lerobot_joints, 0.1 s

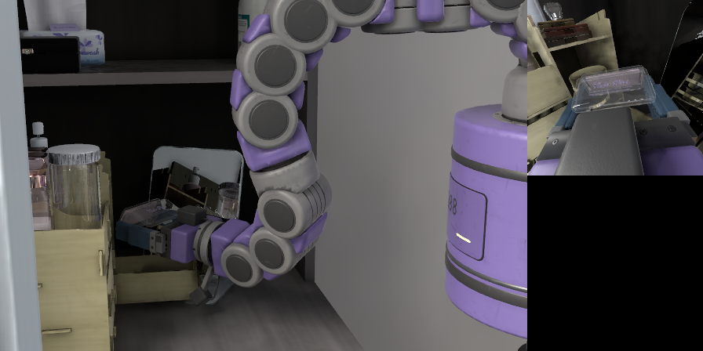R joints 10 31 -7 27 42 -36 13, 618 -208 128, 81 -58 7, -58 -81 -1, 85. Torso joints 174. Camera 504 975 484, -7 -97 -23, -100 7 0
{"j1.pos": 9.6, "j2.pos": 30.9, "j3.pos": -6.8, "j4.pos": 26.7, "j5.pos": 42.3, "j6.pos": -36.4, "j7.pos": 13.0, "grip.pos": 91, "t1.pos": 173.8}

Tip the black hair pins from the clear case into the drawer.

{"j1.pos": 9.6, "j2.pos": 31.5, "j3.pos": -6.7, "j4.pos": 26.3, "j5.pos": 42.4, "j6.pos": -37.6, "j7.pos": 12.5, "grip.pos": 80, "t1.pos": 173.8}
